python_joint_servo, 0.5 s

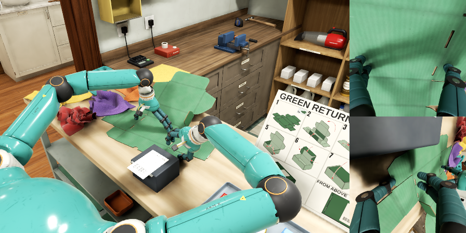R joints 129 80 -87 111 119 -45 -23, 544 -76 898, 20 65 -74, 20 71 67, 46, tips 0 -35 146, 12 28 147, -12 28 147. L joints 138 48 -97 68 106 -81 -42, 663 112 870, 16 2 -99, -2 100 2, 126, tips 0 84 140, 12 -90 138, -12 -85 141. Torso joints 298. Base. Camera -128 -489 1555, 71 44 -55, 51 -86 -2
right.servo_j([2.250, 1.402, -1.514, 1.934, 2.076, -0.788, -0.402])
right.gripper.move(0.046)
right.move_thumb(0.000, -0.035, 0.146)
right.move_index(0.012, 0.028, 0.147)
right.move_middle(-0.012, 0.028, 0.147)
left.servo_j([2.417, 0.842, -1.696, 1.180, 1.844, -1.414, -0.737])
left.gripper.move(0.126)
left.move_thumb(0.000, 0.084, 0.140)
left.move_index(0.012, -0.090, 0.138)
left.move_middle(-0.012, -0.085, 0.141)
torso.move(0.298)
base.move(0.000, 0.000, 0.000)

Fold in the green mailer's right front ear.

right.servo_j([2.244, 1.389, -1.508, 1.930, 2.083, -0.779, -0.399])
right.gripper.move(0.043)
right.move_thumb(0.000, -0.031, 0.147)
right.move_index(0.012, 0.029, 0.147)
right.move_middle(-0.012, 0.029, 0.147)
left.servo_j([2.410, 0.827, -1.710, 1.177, 1.833, -1.422, -0.741])
left.move_thumb(0.000, 0.083, 0.141)
left.move_index(0.012, -0.082, 0.142)
left.move_middle(-0.012, -0.082, 0.142)
